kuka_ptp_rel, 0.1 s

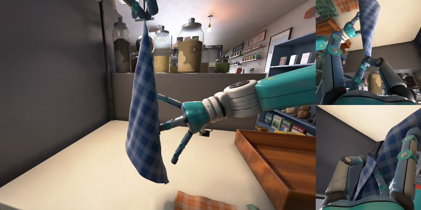R joints 81 29 -92 78 -11 29 15, 467 96 179, -10 91 -40, -96 1 27, 23, tips 0 -19 123, 92 0 112, 0 18 124, -96 0 109. L joints 162 48 -138 110 -38 45 173, 433 123 438, 41 -13 -90, -44 84 -31, 0, tips 0 -1 122, 75 0 122, 0 -8 126, -83 0 119. Torso joints 528. Base. Head 14 14. Camera 167 23 322, 94 24 -25, 25 -97 0

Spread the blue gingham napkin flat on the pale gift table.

R: PTP_REL {A1 -0.20, A2 0.25, A3 0.14, A4 0.79, A5 0.01, A6 -1.04, A7 -0.07}
R: GRIP(13.9)
R: SET_thumb({thumb_x 0.0, thumb_y 1.5, thumb_z 0.0})
R: SET_middle({middle_x 0.0, middle_y -1.6, middle_z 0.1})
